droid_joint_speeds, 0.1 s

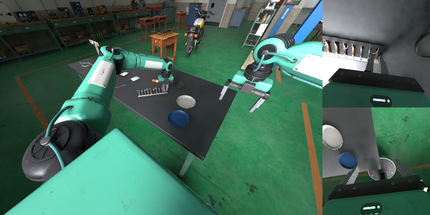R joints 106 16 -92 89 -75 93 -107, 578 11 252, 0 0 -100, 0 -100 0, 110. L joints 98 47 -122 64 107 -70 62, 704 477 30, 0 0 -100, 76 -64 0, 14. Torso joints 577. Camera 119 52 569, 54 43 -72, 62 -78 0

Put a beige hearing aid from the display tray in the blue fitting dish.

[0.00, 0.00, 0.00, 0.00, 0.00, 0.00, 0.00, 0.00, 0.01, -0.01, -0.06, -0.02, 0.05, 0.04, -0.04, 0.87, 0.003]
